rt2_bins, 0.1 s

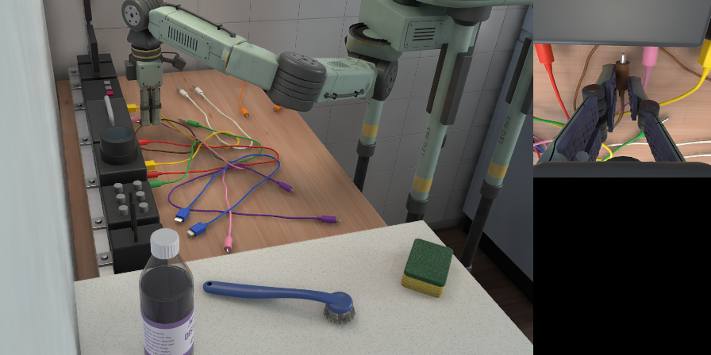R 751 -61 67, -1 0 -100, 1 -100 0, 12. Base. Camera 931 1130 714, -31 -77 -56, -94 33 7

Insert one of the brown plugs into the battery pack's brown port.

0 130 129 126 128 128 128 254 128 128 128
